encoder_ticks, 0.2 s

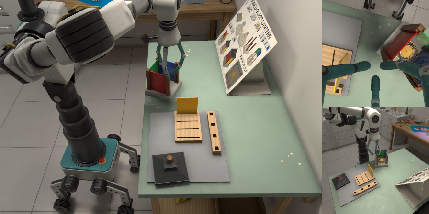R joints 129 26 -109 118 117 -74 3, 478 -11 1023, -1 2 -100, 17 99 1, 20, tips 0 -16 200, 14 8 199, -14 8 200. Torso joints 311. Base. Camera 580 -836 1705, -12 68 -72, 99 12 -4
3512,2348,812,3393,3384,1205,2077,20,0,-16,200,14,8,199,-14,8,200,311,0,0,2048

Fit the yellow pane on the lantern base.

3470,2384,788,3347,3338,1185,1904,20,0,-16,200,14,8,199,-14,8,200,311,0,0,2048
